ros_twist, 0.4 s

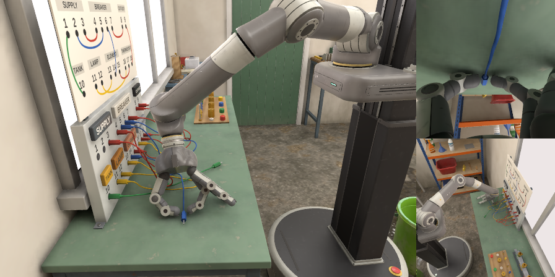R 661 351 8, -10 52 -85, -100 -7 7, 18, tips 0 -22 158, 30 124 158, 0 19 160, -30 125 157. Camera 623 925 479, -5 -91 -41, -100 7 -4

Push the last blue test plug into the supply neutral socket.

twist: {linear: {x: 0.000, y: 0.000, z: 0.000}, angular: {x: 0.00, y: 0.00, z: 0.00}}
gripper: {position: 0.006}
thumb: {thumb_x: 0.000, thumb_y: 0.006, thumb_z: 0.000}
index: {index_x: 0.000, index_y: 0.000, index_z: 0.000}
middle: {middle_x: 0.000, middle_y: -0.013, middle_z: 0.000}
ring: {ring_x: 0.000, ring_y: 0.000, ring_z: 0.000}
